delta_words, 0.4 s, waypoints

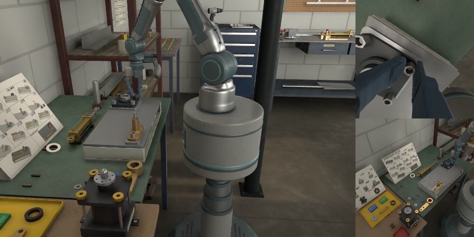R -202 512 1432, 0 100 -1, 98 0 19, 18. Base. Camera 1441, 0 41 91, 100 0 0

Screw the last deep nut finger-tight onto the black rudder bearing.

R right 1 near 3 cw 12 close 18 B500500500
